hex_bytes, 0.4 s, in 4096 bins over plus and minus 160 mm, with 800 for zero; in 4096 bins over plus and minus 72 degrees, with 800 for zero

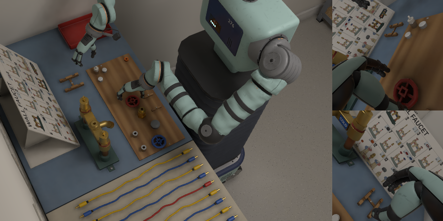R -179 1312 989, 0 100 -1, -76 -1 -65, 45, tips 12 10 104, 21 68 105, 5 68 105. L -3 1412 898, 0 100 0, 99 0 10, 70, tips 13 2 104, 20 -81 106, 5 -80 105. Base. Camera 1458, 8 86 51, 100 -9 0

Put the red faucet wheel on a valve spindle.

80080080080080080071780080080080080080080080080081C80E83B8067FF7E522C800800800800800800800800800800800800
